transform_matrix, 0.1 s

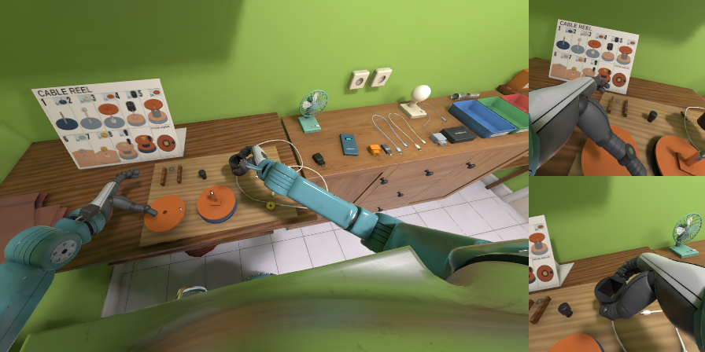R 508 -6 940, 34 69 -64, 90 -44 1, 54, tips 15 10 125, 24 79 125, 6 80 125. L 435 266 961, 34 -69 -64, -89 -45 0, 96, tips 15 36 107, 22 -129 107, 4 -130 109. Base. Camera 118 -14 1414, 55 -11 -83, -20 -98 0
right matrix: 0.278 0.898 0.341 0.508 0.581 -0.439 0.685 -0.006 0.765 0.007 -0.644 0.940; gripper: 0.054; thumb: 0.015 0.010 0.125; index: 0.024 0.079 0.125; middle: 0.006 0.080 0.125
left matrix: 0.286 -0.894 0.344 0.435 -0.574 -0.447 -0.686 0.266 0.767 -0.001 -0.641 0.961; gripper: 0.096; thumb: 0.015 0.036 0.107; index: 0.022 -0.129 0.107; middle: 0.004 -0.130 0.109
base: 0.000 0.000 0.000

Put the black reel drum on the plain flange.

right matrix: 0.156 0.968 0.197 0.477 0.624 -0.252 0.739 0.027 0.765 0.007 -0.644 0.967; gripper: 0.039; thumb: 0.016 0.024 0.124; index: 0.023 0.072 0.125; middle: 0.006 0.072 0.124
left matrix: 0.286 -0.894 0.344 0.435 -0.574 -0.447 -0.686 0.266 0.767 -0.001 -0.642 0.961; index: 0.022 -0.130 0.107; middle: 0.004 -0.129 0.109
